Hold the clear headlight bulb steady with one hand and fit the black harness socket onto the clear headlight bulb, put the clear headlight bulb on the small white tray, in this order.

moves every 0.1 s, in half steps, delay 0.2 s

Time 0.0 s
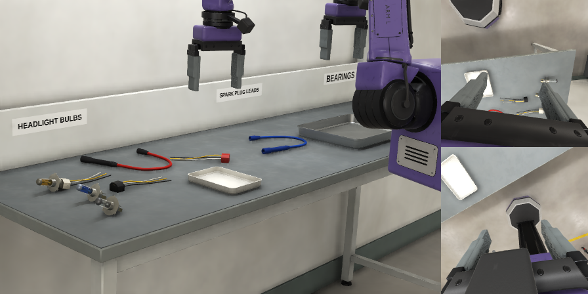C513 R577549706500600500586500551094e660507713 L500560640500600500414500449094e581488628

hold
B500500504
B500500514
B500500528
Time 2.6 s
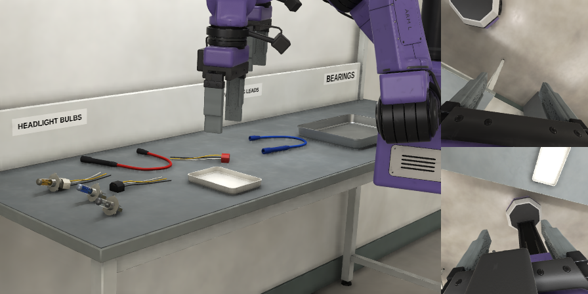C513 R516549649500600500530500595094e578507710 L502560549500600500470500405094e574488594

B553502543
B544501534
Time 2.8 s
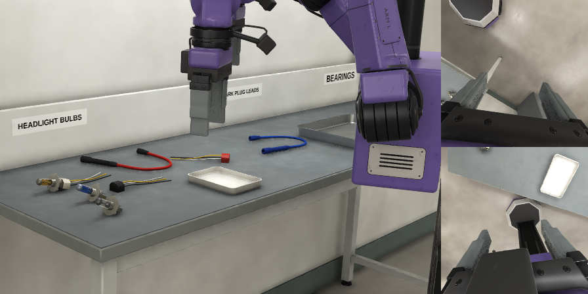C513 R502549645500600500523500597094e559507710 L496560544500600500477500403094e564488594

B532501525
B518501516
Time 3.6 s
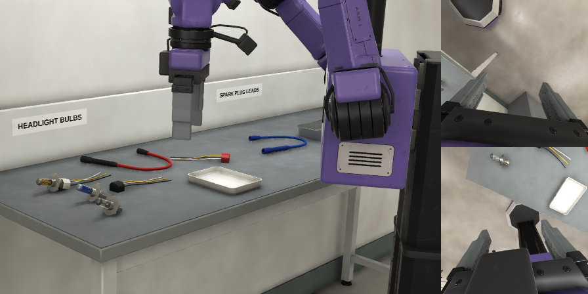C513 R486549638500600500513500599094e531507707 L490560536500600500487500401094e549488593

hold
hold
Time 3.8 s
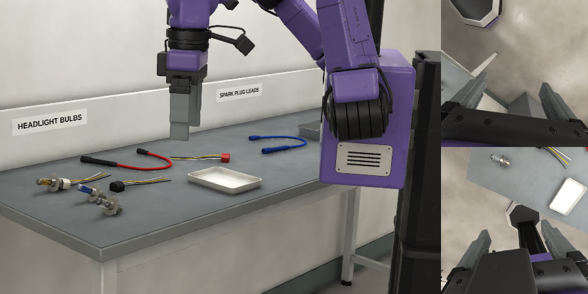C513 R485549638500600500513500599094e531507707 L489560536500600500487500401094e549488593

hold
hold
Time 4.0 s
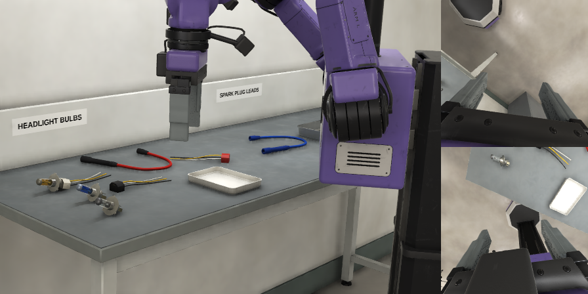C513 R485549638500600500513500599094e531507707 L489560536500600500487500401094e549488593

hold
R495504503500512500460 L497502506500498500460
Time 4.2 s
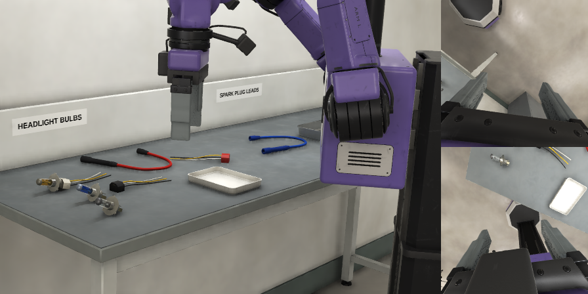C513 R485549638500600500513500599094e531507707 L489560536500600500487500401094e549488593

R493510509500526500460 L494506511500496498460e487506516
R485522518500554500460 L488512524500492498460e480508521
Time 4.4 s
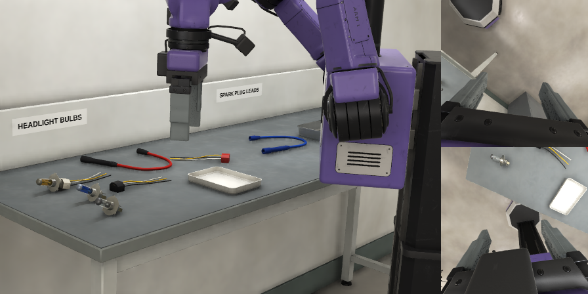C513 R485549638500600500513500599094e531507707 L489560536500600500487500401094e549488593

R478532525500580500500 L480518535503488496478e476510526
R469542531502606500500 L469526552503484496500e475512528
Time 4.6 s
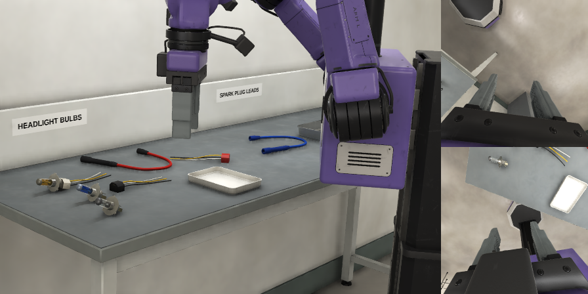C513 R485550638500600500521500598054e530507707 L489561537500600500488500401054e549489593

R466548535502622500500 L463534565503480494500
R463552539502630500500 L458540574503476492500
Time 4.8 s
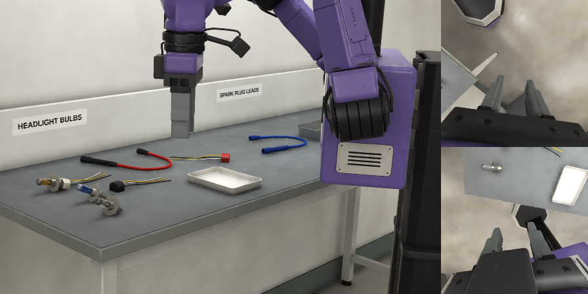C513 R483553640500600500542500591048e530508709 L487562540501600500491501400039e547489595

R463554541502634502500 L455542582503472492500
R463554541502634502500 L452544587503470492500
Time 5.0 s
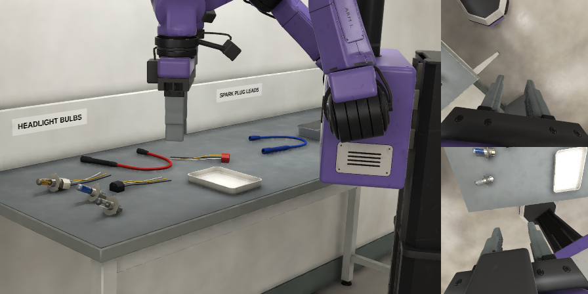C513 R480557643500600501570499572048e529509710 L484565545503600501497501400039e545490598

R463554541502636502500 L449546589505470493500
R463554541502636500500 L449548589505470493500e471518516
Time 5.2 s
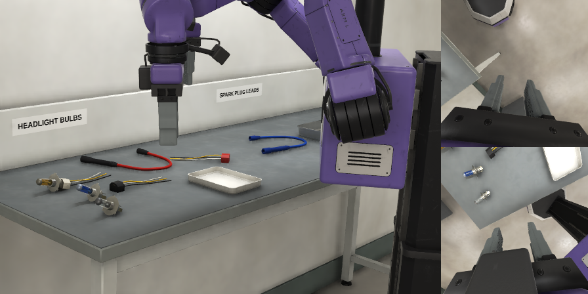C513 R477561646500600501591499542048e528510712 L481568552505600502505502400039e542492601

R463554539502636500500 L449546589505470493500e476510498
R463554539502636500500 L449546589505470493500e478504482
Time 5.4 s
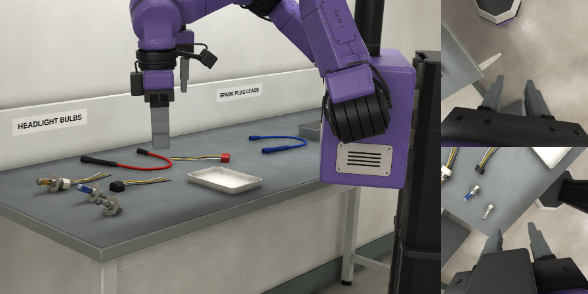C513 R474565650500600502600500507048e527512714 L477572559507600503513503401039e540494603

R463552539502636500500 L451546589505470493500e475506482
R463554539500636500500 L449546589505470493500e471510479
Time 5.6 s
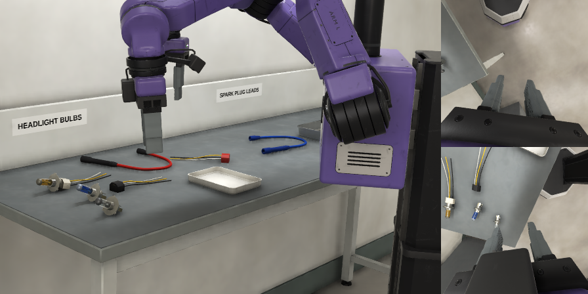C513 R471569653501600502595499470048e526514715 L473576566509599505521503402039e537495604

R461554538500636500500 L449544591503470492500e465516488
R463554541500636498500 L449546591503470492500e461520492
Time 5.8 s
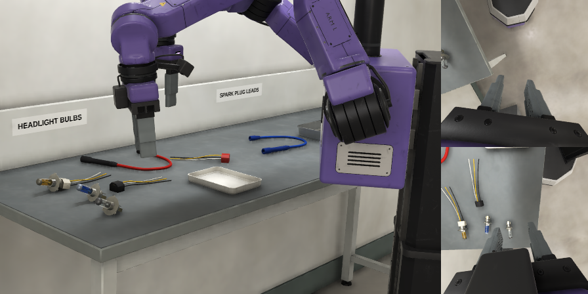C513 R469574656502600502578500438048e524515716 L469579573510599507529504404039e535495602

R461554538500636498500 L449544591505470493500e457522491
R463554539502636498500 L449546589505470493500e454526497
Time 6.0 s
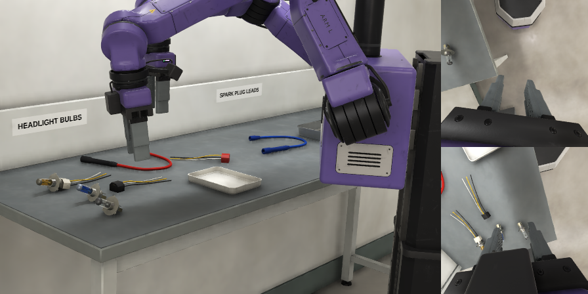C513 R466578659503600501550499414048e523518718 L465583580512599509537503407039e533497601

R463554539502636498500 L449546589505470493500e452530494
R463554539502636498500e490520511 L449546589505470493500e452534494
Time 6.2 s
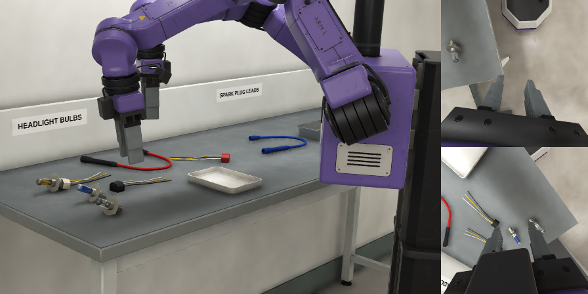C513 R463582662503600500516499401048e522520719 L461586587514599511545503411039e529498601

R461554538500636500500 L449546591505470495500e452540498
R461552538500636500500 L449544591505470495500e452544509
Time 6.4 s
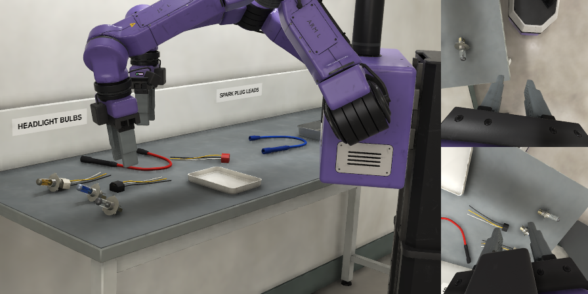C513 R460586665504600499479500402048e521522720 L457590594515598513552503415039e525501601

R461552538500636500500 L449544589505470493500
R461552538500636500500 L449546589505472493500
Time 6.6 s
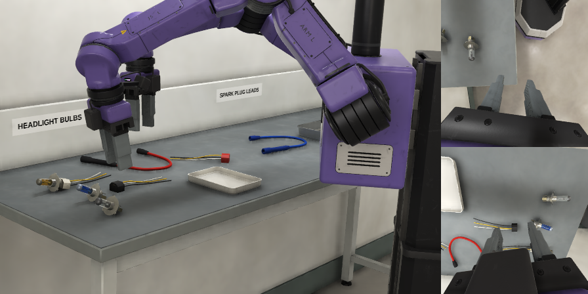C513 R457591668503600498445500417048e520523721 L453594601516598515559503419039e522504601

R461554538500636500500 L449546589505472493500e449556504
R460554538500636500500 L450544587503472494500e453556503
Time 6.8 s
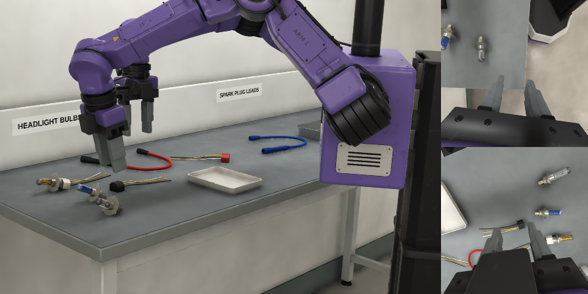C513 R454595671503600496418500442048e520525722 L450597608517597517565502424039e518507602

R461554538498634500500 L453540580503472494500e457558505
R464550537498628500500 L459536568503476494500
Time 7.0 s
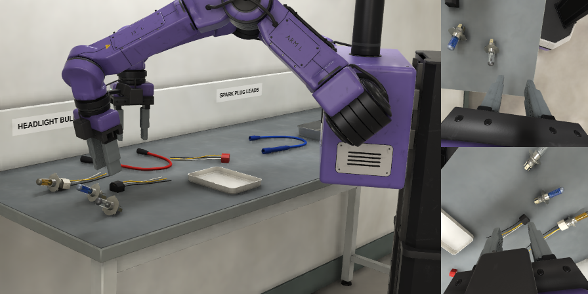C513 R451599674501600496403500475048e519527723 L446601616517596520571502429039e514512603

R468546533498616500500 L467530557503480496500
R473536528500594500500 L475522543502486498500
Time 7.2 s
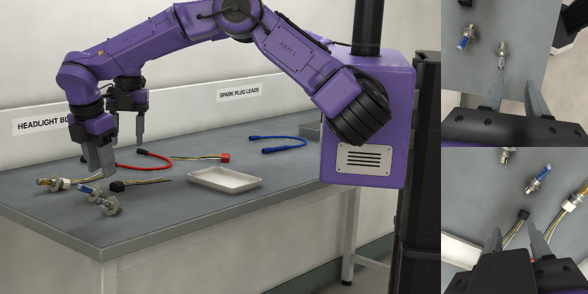C513 R448603677500600495401500512048e518530723 L442604622518596521576500435039e510516603

R481526519500568500500 L483514530502490498500
R488514510500540502500 L489508517
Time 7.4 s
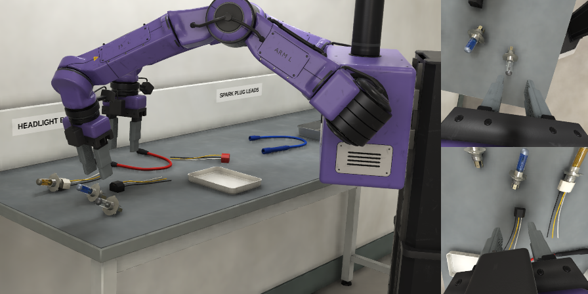C513 R445607680498600495409501542048e517532724 L440606626518596523579500439039e507521604

hold
hold
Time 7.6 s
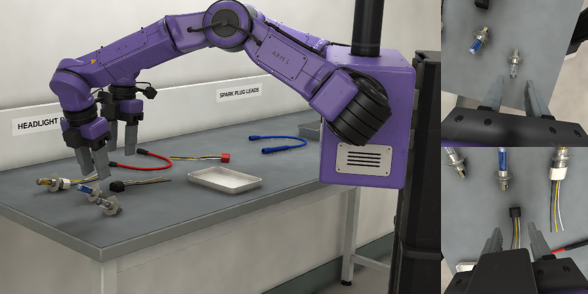C513 R444609682498600495418501558048e516533724 L438608629518595524581499441039e506523604

hold
hold
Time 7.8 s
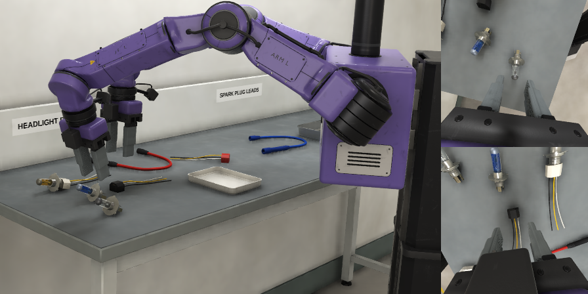C513 R443610682497600495421500562048e516534724 L438608629518595524581500442039e505524604

hold
R502512500 L504510503
R502526500 L507524505
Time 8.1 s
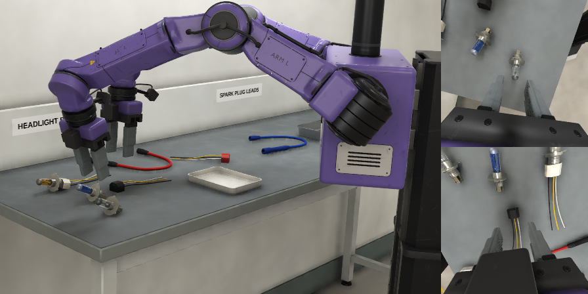C513 R443610682497600495422500562048e516534724 L438608629518595524581500442039e505525604

R502550498 L514548512500498502500
R500566498 L518566517500496502500e495512505
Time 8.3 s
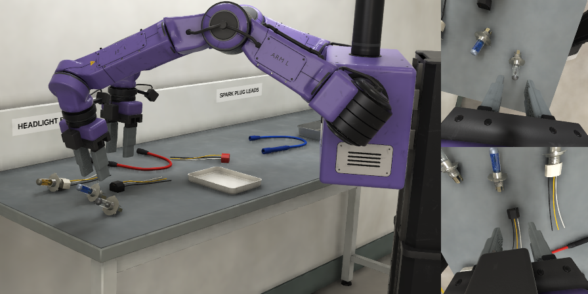C513 R443610682497600496422500562048e516534724 L438608630518595524581500442039e505525604

R500570498502500498500 L517568519e493514505
R500566498 L516564517
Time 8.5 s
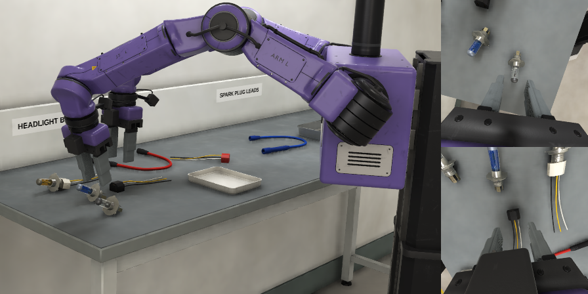C513 R444614682497600496422500562048e516535724 L439612630517595524582500442039e505525605

R500560498 L512558514
R500554498 L510554512
